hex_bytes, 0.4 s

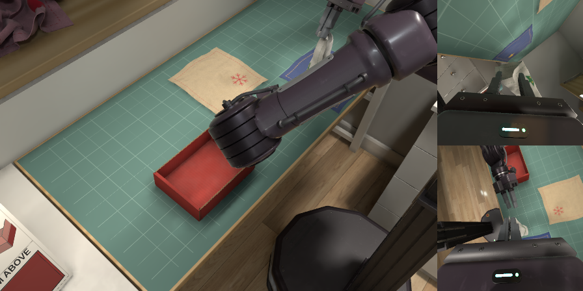R 280 654 873, -33 86 -37, -58 13 81, 3. L 221 842 810, 60 43 67, -32 -64 70, 36. Base. Camera 979, 2 79 61, 100 -3 0

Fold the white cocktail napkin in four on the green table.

800800800800800800FFF7EF80C8DC73E760AE1ACB800800800
